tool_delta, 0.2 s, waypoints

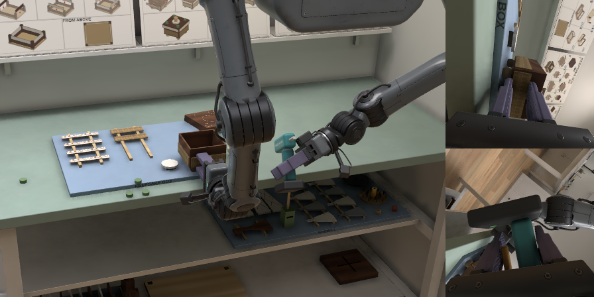R 168 767 1432, -81 38 -44, 13 -61 -78, 51. L -22 805 1533, -35 0 94, 0 -100 0, 27. Base. Camera 1630, 2 44 90, 100 -4 0

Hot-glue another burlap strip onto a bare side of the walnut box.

R500500500500500500499 L500500499500500500491 B500500500
